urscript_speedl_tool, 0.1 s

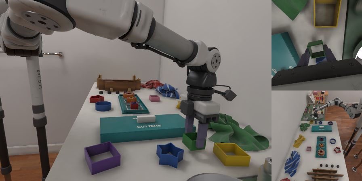R 179 224 415, 0 100 0, 25 0 -97, 45. Base. Camera 272, 1 21 98, 100 -4 0

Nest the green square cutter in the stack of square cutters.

speedl(in_tool([-0.027, -0.163, -0.135, 0.00, 0.00, 0.00]), a=5)
rq_move(157)
set_base([0.000, 0.000, 0.00])
